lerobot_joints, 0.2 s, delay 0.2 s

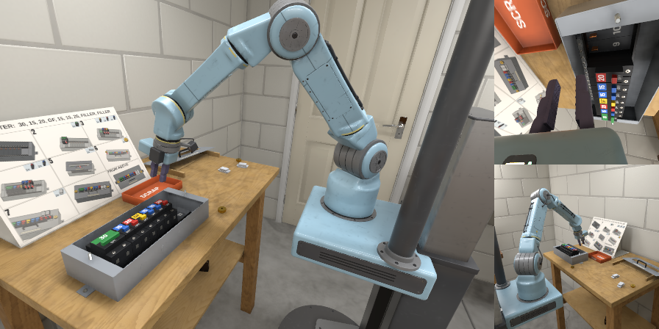R joints -52 39 -32 100 19 41 -94, 557 272 1028, 23 6 -97, -97 3 -23, 22. Torso joints 595. Camera 104 747 1325, 35 -86 -37, -91 -40 6
{"j1.pos": -51.7, "j2.pos": 39.1, "j3.pos": -32.2, "j4.pos": 99.7, "j5.pos": 18.6, "j6.pos": 41.0, "j7.pos": -93.9, "grip.pos": 31, "t1.pos": 595.2}

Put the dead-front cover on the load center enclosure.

{"j1.pos": -36.4, "j2.pos": 34.4, "j3.pos": -21.5, "j4.pos": 102.2, "j5.pos": 31.8, "j6.pos": 16.6, "j7.pos": -102.1, "grip.pos": 31, "t1.pos": 595.1}
